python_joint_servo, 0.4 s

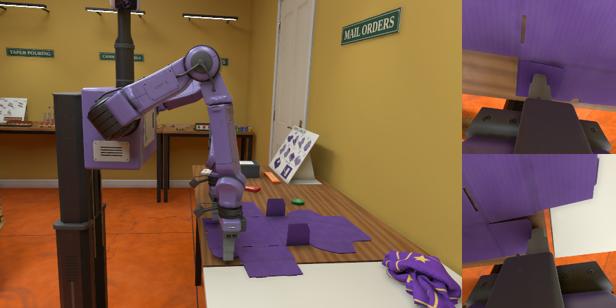R joints 127 3 -5 118 20 -11 -25, 399 -283 821, 0 1 -100, 10 -99 -1, 0. L joints 113 1 38 111 -69 -38 109, 366 18 820, 0 -6 -100, 11 -99 6, 0. Torso joints 787. Base. Camera 342 -1230 1306, 6 98 -19, 100 -5 4
right.servo_j([2.221, 0.044, -0.090, 2.058, 0.351, -0.198, -0.442])
right.gripper.move(0.000)
left.servo_j([1.980, 0.013, 0.667, 1.929, -1.203, -0.659, 1.900])
left.gripper.move(0.000)
torso.move(0.787)
base.move(0.000, 0.000, 0.000)

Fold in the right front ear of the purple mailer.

right.servo_j([2.332, 0.272, -0.063, 2.074, 0.346, -0.380, -0.488])
left.servo_j([1.964, 0.017, 0.665, 1.918, -1.209, -0.649, 1.888])
